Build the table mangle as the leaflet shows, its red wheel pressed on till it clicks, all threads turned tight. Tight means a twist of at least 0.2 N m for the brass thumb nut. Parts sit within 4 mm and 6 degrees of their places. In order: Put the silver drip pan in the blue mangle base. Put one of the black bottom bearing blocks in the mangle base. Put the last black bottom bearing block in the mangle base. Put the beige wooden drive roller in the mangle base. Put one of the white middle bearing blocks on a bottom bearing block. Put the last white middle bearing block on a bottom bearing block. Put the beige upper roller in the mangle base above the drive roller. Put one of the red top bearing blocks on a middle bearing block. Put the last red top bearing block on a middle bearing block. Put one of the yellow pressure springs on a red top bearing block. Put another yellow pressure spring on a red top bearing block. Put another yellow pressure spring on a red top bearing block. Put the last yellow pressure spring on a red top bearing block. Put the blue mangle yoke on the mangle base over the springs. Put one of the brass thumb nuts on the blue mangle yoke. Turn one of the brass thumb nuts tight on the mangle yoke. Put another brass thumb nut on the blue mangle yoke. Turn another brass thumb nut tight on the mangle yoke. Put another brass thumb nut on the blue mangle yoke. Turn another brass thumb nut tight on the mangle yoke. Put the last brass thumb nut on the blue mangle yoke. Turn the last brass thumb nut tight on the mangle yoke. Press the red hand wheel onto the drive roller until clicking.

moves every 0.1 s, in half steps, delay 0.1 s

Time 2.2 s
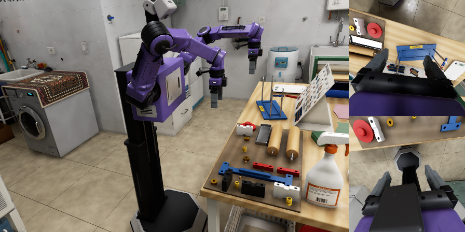C525 R540612517500600500464500407094e482526465 L603598593500600500536500593094e544550653

hold
R495500493 L500496496500496500500
R486500481 L501492489500490500500
R474500460 L502496476500480500500
R460500441 L504506461499472497477
R446500424e434516433 L505522446499462497500
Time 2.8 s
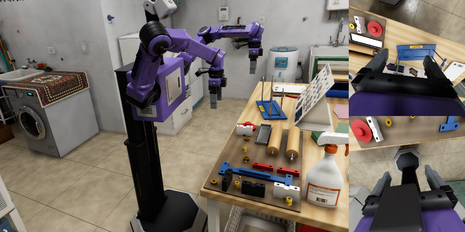C525 R539612515500600500464500407094e480526463 L603597592500600500532500595094e544549652

R437500412e426540406 L506534437499456497500
R432500405e423570384 L506544435499452497500
R430500399e420592377 L507548433499450497500
R431500398e413608385 L506550435500450496500
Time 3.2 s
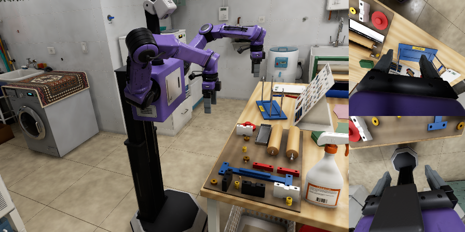C525 R530612503500600501464501407094e469531450 L604602583501600500510500599071e547545645

R431500398e410622395 L508552436500450496500
R428502398e405632412 L507554438500450496500
R428502398e404646426 L506554439499450497500
R428502398e405656445 L506556439499450497500
